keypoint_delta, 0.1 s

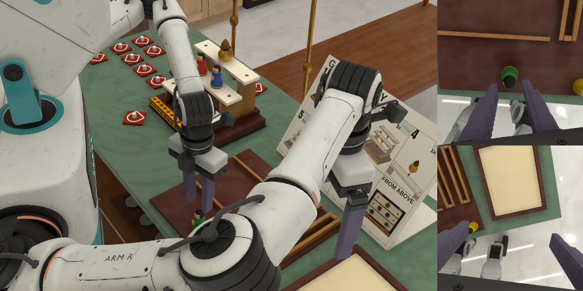R 177 650 570, 0 100 0, 23 0 -97, 128. L -41 871 815, 0 100 0, 75 0 -66, 38. Base. Camera 981, 0 65 76, 100 0 0

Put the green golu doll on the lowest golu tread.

R500500500 L500511501500500500500500500 B500500500
